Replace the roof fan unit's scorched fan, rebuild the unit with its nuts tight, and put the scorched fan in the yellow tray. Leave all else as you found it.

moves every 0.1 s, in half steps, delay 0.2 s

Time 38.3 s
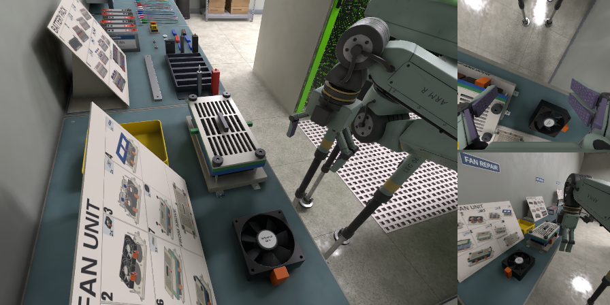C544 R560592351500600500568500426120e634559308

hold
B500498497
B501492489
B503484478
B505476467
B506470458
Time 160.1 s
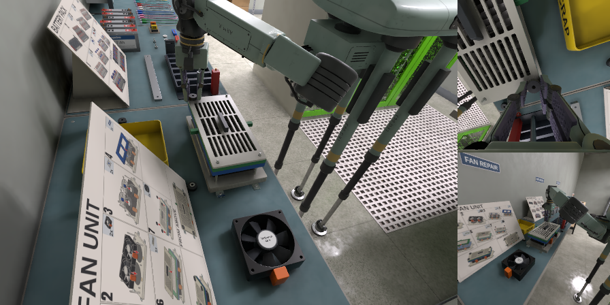C544 R482598411501600501402501479023e557553363

R499498498500468500500
hold
hold
R499498498500550500510
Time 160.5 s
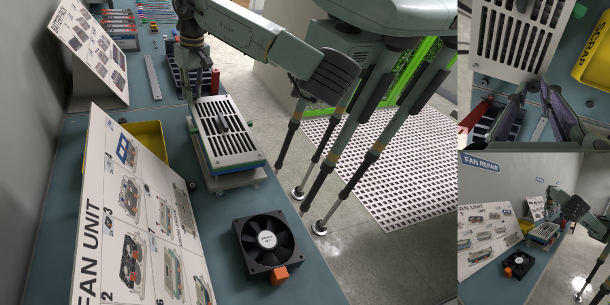C544 R482598411500600500422500438023e557553363

R499498498500600500509
R499498498500626500500e468560481
R500502500500628500500e472552486
R501502502500626500500e485528492
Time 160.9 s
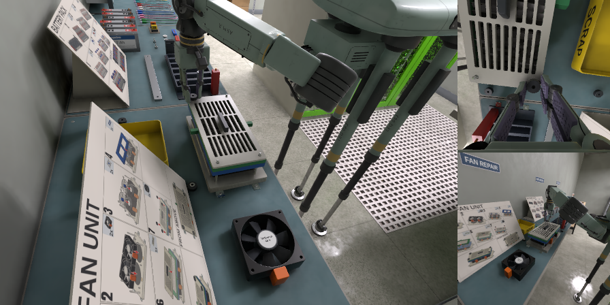C544 R482598411500600500403500477032e554560361

R501500502500628500500e496506499
R500500500498626501500e498500501
R500500500500626500500e500500500
R500500500500626500500e500500500
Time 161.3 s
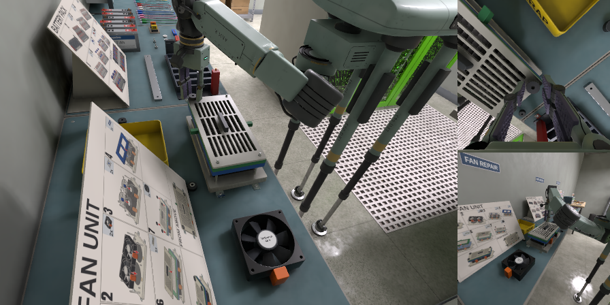C544 R482598411500600500421500562032e552564360

R500500500500628500500e500500500
R500500500500626500500e503496501
R500500500500628500500e500500500
R500500500500624500500e499504498
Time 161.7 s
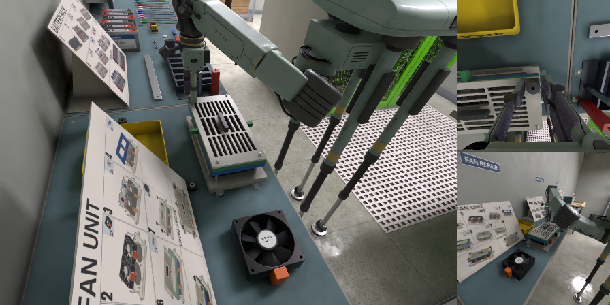C544 R482598411500600500499500600032e552564360

R500500500500628500500e502498499
R500500500500626500500e500500500
R500500500500626500500e502500499
R498500501500628500500e501496502
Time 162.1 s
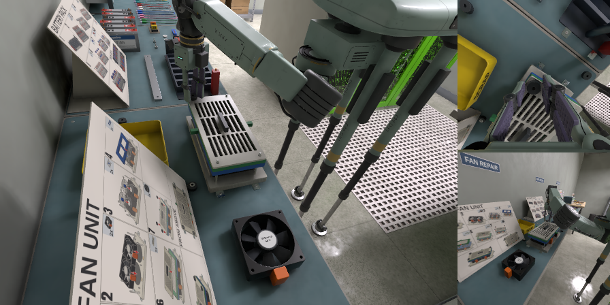C544 R482598411500600500577500564032e552564360

R500500500500628500500e499504498
R500500500500626500500e500500500
R500500500500630500500e504498499
R500500500500628500500e499506498
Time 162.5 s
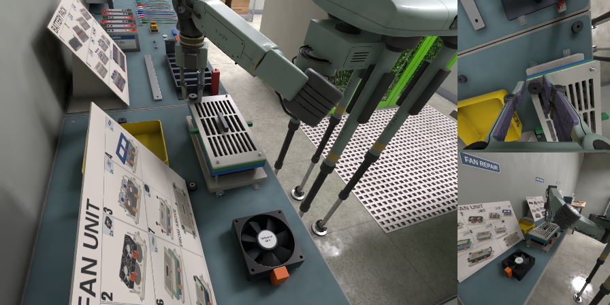C544 R482598411500600500598500481032e552564360

R500500500500626500500e500502500
R500502500500626500500e503496501
R500500500500626500500e500498500
R500500500500626500500
